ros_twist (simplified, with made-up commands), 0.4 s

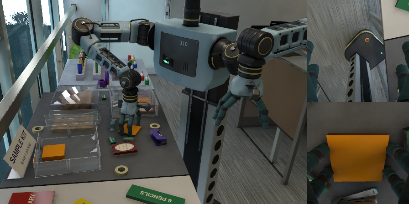R 268 -101 814, 0 0 -100, 88 47 0, 71, tips 19 -43 131, 19 44 131, -19 44 131, -19 -44 131. L 272 390 1063, 0 0 -100, 67 -74 0, 112, tips 19 66 131, 19 -66 131, -19 -66 131, -19 66 131. Base. Camera 964 740 1451, -64 -65 -42, -73 69 4

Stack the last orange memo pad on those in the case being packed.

right_twist: {linear: {x: 0.002, y: -0.001, z: 0.092}, angular: {x: 0.00, y: 0.00, z: 0.00}}
right_gripper: {position: 0.056}
right_thumb: {thumb_x: 0.000, thumb_y: 0.000, thumb_z: 0.000}
right_index: {index_x: 0.000, index_y: 0.000, index_z: 0.000}
right_middle: {middle_x: 0.000, middle_y: 0.000, middle_z: 0.000}
right_ring: {ring_x: 0.000, ring_y: 0.000, ring_z: 0.000}
left_twist: {linear: {x: 0.000, y: 0.000, z: 0.000}, angular: {x: 0.00, y: 0.00, z: 0.00}}
left_gripper: {position: 0.112}
left_thumb: {thumb_x: 0.000, thumb_y: 0.000, thumb_z: 0.000}
left_index: {index_x: 0.000, index_y: 0.000, index_z: 0.000}
left_middle: {middle_x: 0.000, middle_y: 0.000, middle_z: 0.000}
left_ring: {ring_x: 0.000, ring_y: 0.000, ring_z: 0.000}
cmd_vel: {linear: {x: 0.000, y: 0.000}, angular: {z: 0.000}}
